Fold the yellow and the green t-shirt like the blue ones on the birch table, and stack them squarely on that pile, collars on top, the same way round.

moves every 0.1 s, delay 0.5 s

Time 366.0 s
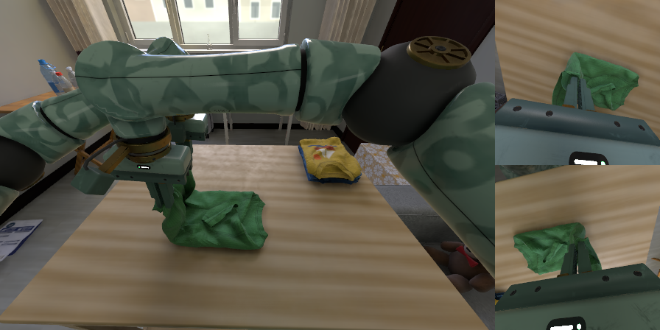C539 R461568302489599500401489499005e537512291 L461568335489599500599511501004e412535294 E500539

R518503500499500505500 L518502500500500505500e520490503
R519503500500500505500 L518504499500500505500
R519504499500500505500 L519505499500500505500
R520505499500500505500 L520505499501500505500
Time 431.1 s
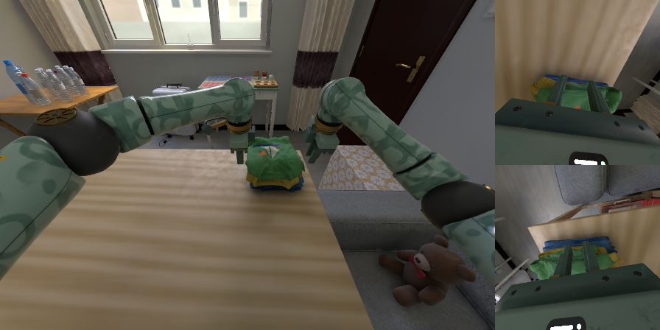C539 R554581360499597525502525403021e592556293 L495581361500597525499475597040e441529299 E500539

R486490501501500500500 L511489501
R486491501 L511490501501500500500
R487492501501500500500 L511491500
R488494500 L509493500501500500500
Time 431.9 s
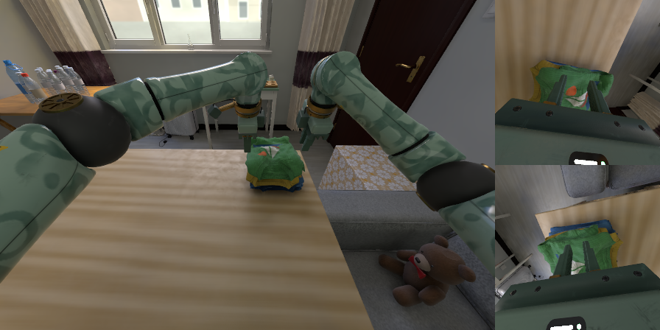C539 R545570361499596527501527404021e585549296 L502571362500596527499473596040e450525298 E500539

hold
R499501499501500500524 L500501500500500500505
R499502500 L502502500
R498504500 L503503500
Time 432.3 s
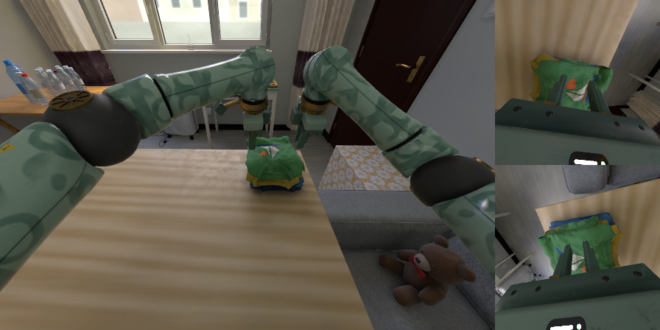C539 R542569362499596527501527404021e584548297 L504569362500596527499473596040e453524297 E500539

R497505501 L504504500
R495507501 L505507500
R495508501 L506509501
R496509501 L506510501
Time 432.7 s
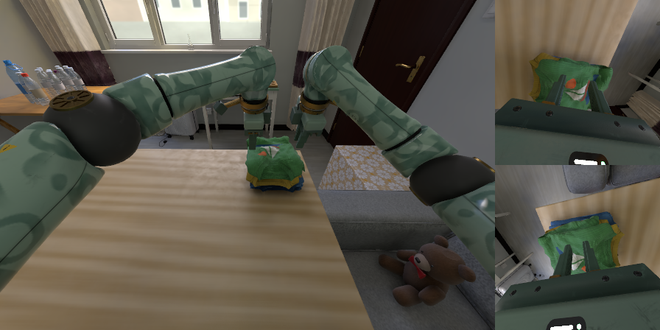C539 R542569362499596528501528404021e584548297 L504569362500596527499473596045e453524297 E500539

R496510501 L506510500
R497512500e495511500 L504511500
R498513499 L502512500
R500513499 L502513499
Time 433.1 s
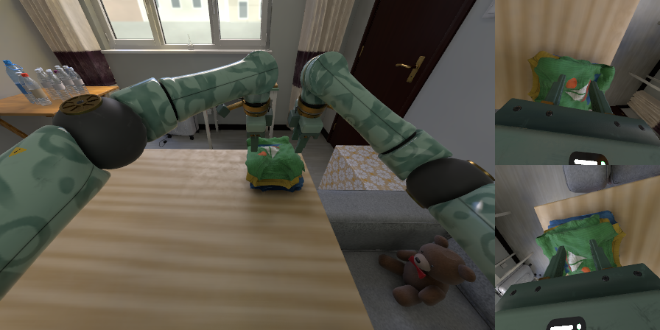C539 R540572362499596528501528404045e583549297 L506571363500596527499473596045e455526297 E500539

R500512500 L502513499
R500513500 L501513499
R500512499 L500512499
R500511499 L500511500
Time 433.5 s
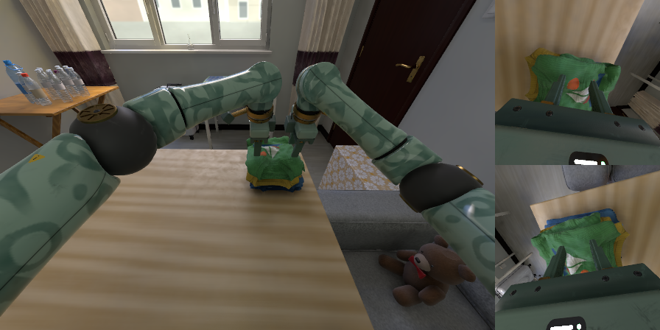C539 R539577363499596528501528404045e581554297 L508577363500596527499473596045e457529297 E500539

R500510499 L500510500
R500509500 L500509499
R500507499 L500508499
R500505499 L500506500
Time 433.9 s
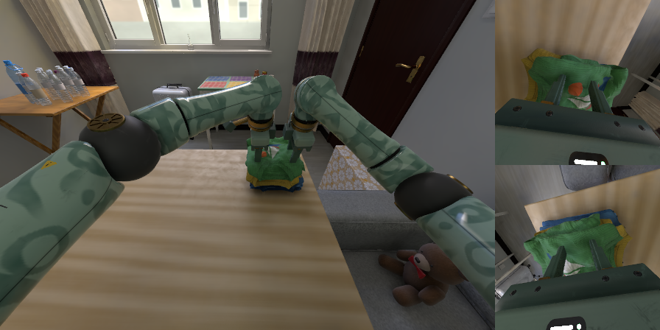C539 R539582363499596528501528404045e581557296 L509582363500596527499473596045e457532298 E500539

R500503500 L500504500
R500502500
hold
hold
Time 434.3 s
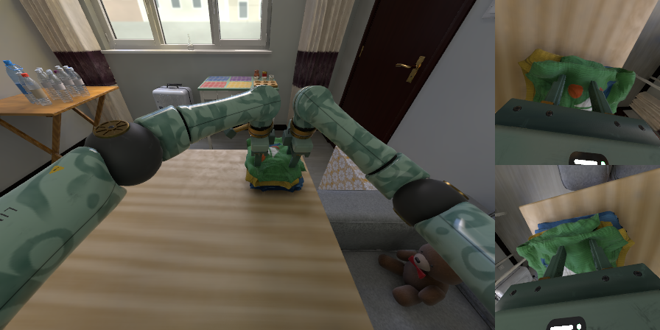C539 R539587363500596528502528404045e581560296 L509587363500596527499473596045e457535298 E500539

hold
hold
hold
hold
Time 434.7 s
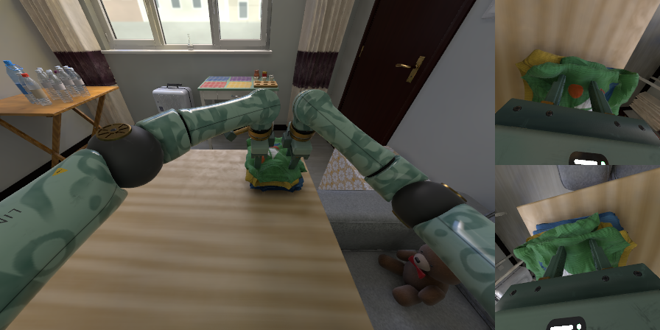C539 R539588363500596528502528404045e581561295 L509588363500596527499473596045e457535298 E500539

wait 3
R500497500 L500498499
R500494500 L500495499e499493500
R500491499 L500491500
R500488499 L500489500
R500486500 L500486499
R500485500 L500484499
R499483499 L499483499
R500482499 L500482499
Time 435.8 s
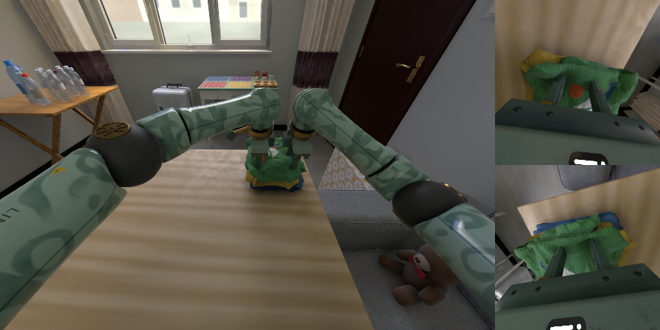C539 R539587363500596528502528404045e581560296 L509587363500596527499473596045e457534298 E500539

R500480499 L499480499
R500479499 L500479499
R500478499 L499478498
R500477498 L499477497
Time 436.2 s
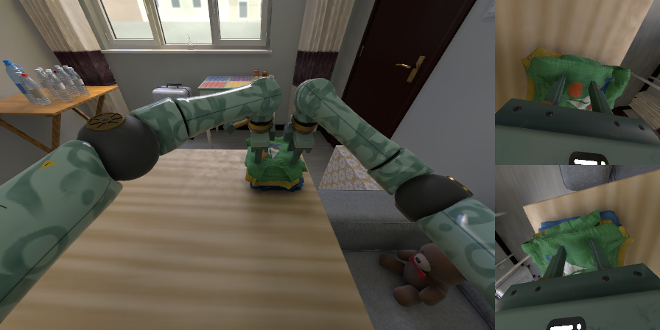C539 R539582363499596528502528404045e581557296 L509582363500596527499473596045e457531297 E500539

R500477496 L497477496
R500477496 L497478495
R500477495 L498478494
R500477495 L499478493
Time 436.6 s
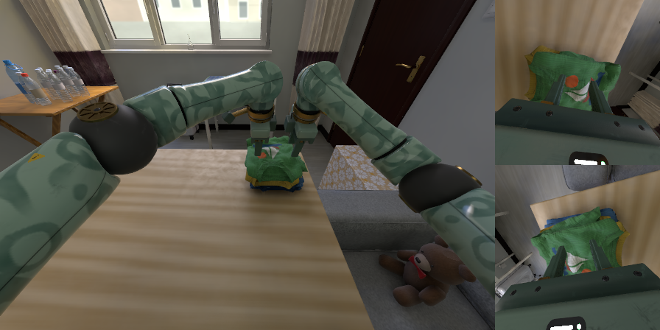C539 R539574363500596528501528404045e581551297 L509574363500596527499473596045e458527297 E500539

R501478494501500500500 L499478493502500500500
R500479494502500500500 L499479493503500500500
R500481494504500499500e502493499 L499481494504500500500
R500482493504500500500 L500482493504500500500
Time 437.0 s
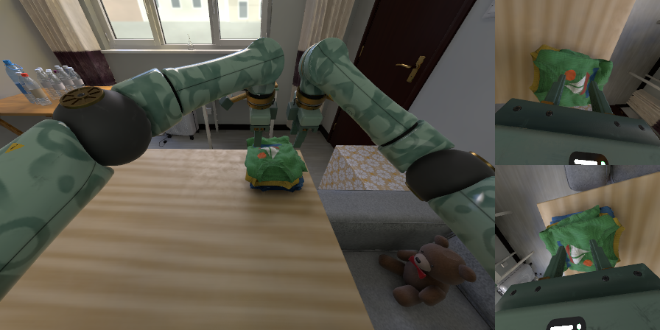C539 R539565362499596528501528404045e581545298 L508565362500596528499472596045e457522296 E500539

R500484493504500500500 L500484493504500500500
R500485493504500500500 L500485493504500500500e492488497
R500487494504500500500 L500487494503500500500e493489496
R500489494503500500500 L500488494503500500500
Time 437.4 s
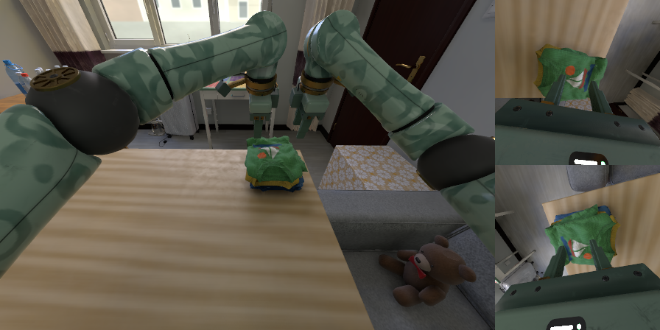C539 R539556360499596529501529404045e582538298 L507556359500595530499470595045e455518295 E500539

R500492495502500500500 L500491495
R500492496502500500500 L500493497502500500500
L500495498
hold
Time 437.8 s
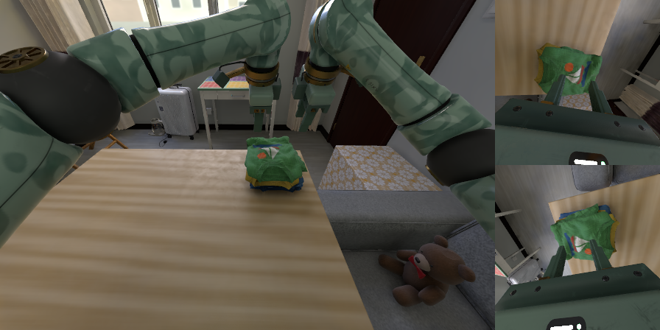C539 R539549357500594535501535406045e584536297 L507550357500594535499465594045e452513294 E500539

L500499499
hold
R500499499500500500540 L500500498500500500540
R501499496500500500540 L497499496500500500540
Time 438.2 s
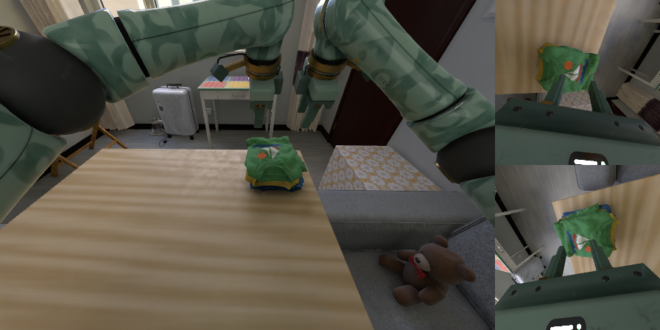C539 R539546356500592539501539408045e586534296 L507546355500592538499462592045e450510293 E500539

R502499493500500500540 L493499493500500500540
R502499490500500500533 L489498490500500500525
R503498488 L487499488
R504498485 L484499486
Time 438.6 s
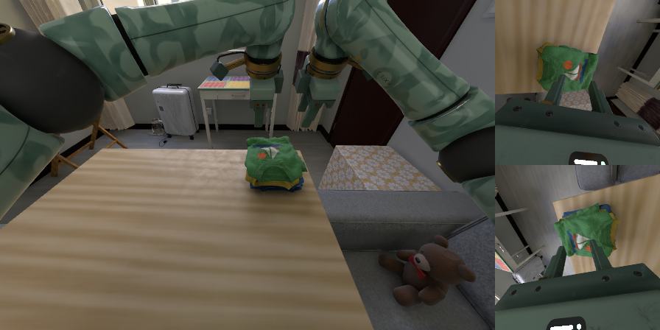C539 R539545355500592539501539408045e586534296 L507545355500592539499461592045e450510293 E500539

R504498484 L483499484
R505498482 L480498481
R506498480 L479498480
R506498479e519490489 L477498479
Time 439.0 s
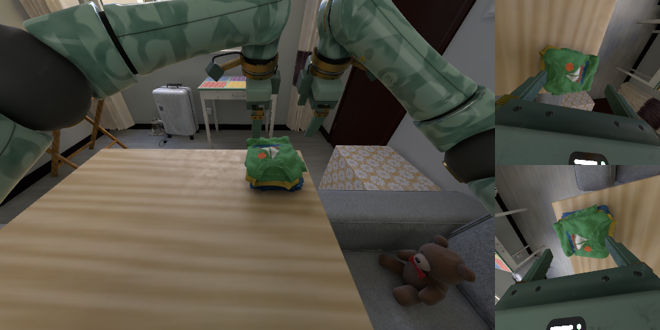C539 R539545353500592539501539408110e588533296 L505545353500592539499461592110e445509293 E500539

R506498478 L476498478
R507498476 L474498476
R507498475 L473498475
R507498475 L473498475
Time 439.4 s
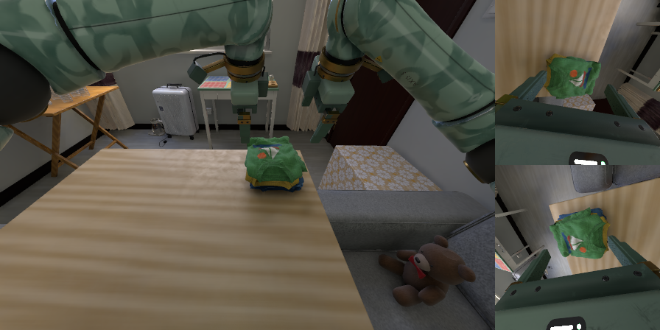C539 R541545347499592539501539408110e593532293 L498545346500592539499461592110e435507292 E500539

R507498475 L473498475
R507498476 L473498475
R507498476 L473498475
R507499476 L473498476
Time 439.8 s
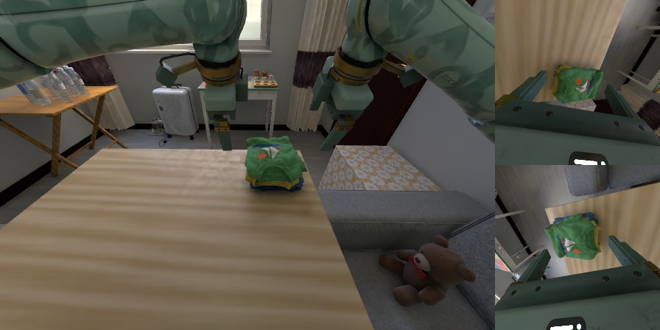C539 R544544338499592539501539408110e601528289 L488544337500592539499461592110e422504288 E500539

R506498477 L474498477
R506498479 L476499478
R506498480e507497492 L478499480
R505499481500500499500 L480498481
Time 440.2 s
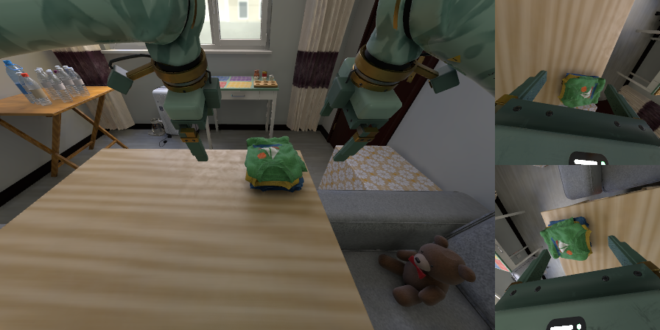C539 R547544328499592539501539408110e607525284 L477544327500592539499461592110e409503282 E500539

R504499483 L482498483
R504499485 L484499485
R504499487 L486499487
R503499489 L488499489
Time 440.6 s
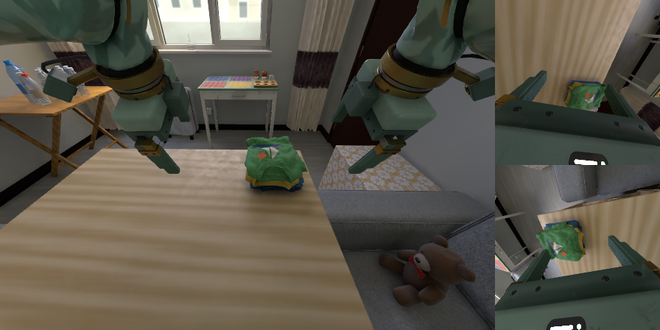C539 R549543319499592539501539408110e613522279 L466543317500592539499461592110e398503275 E500539

R502499491 L491499491
R501499495 L495499495
hold
hold
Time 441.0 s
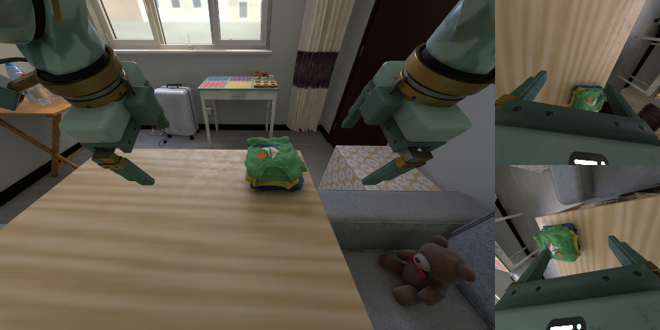C539 R551543312500592540501540408110e616521276 L459543310500592539499461592110e391504269 E500539

hold
hold
hold
hold
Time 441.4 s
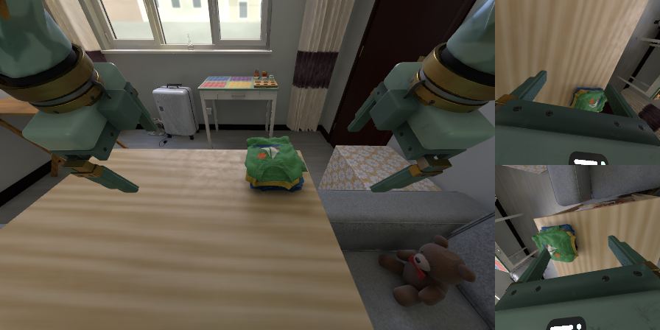C539 R552543308500592539501539408110e617520274 L455543307500592539499461592110e387505265 E500539

hold
hold
hold
hold
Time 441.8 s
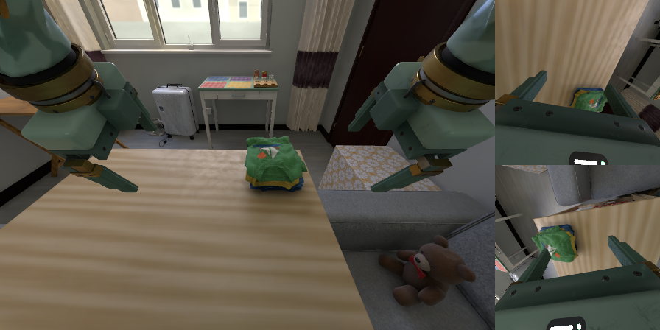C539 R552543308500592539501539408110e617520274 L455543307499592539499461592110e387504265 E500539

hold
hold
hold
hold
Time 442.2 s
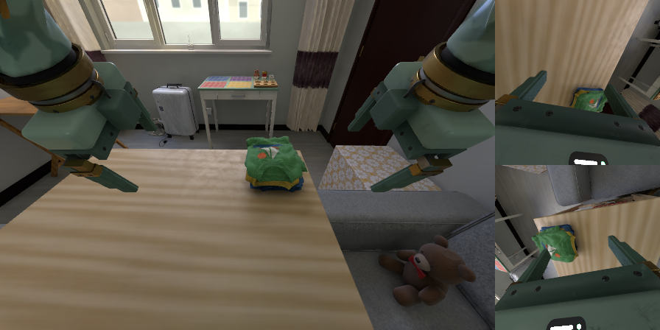C539 R552543308500592539501539408110e617520274 L455543307499592539499461592110e387504265 E500539

done
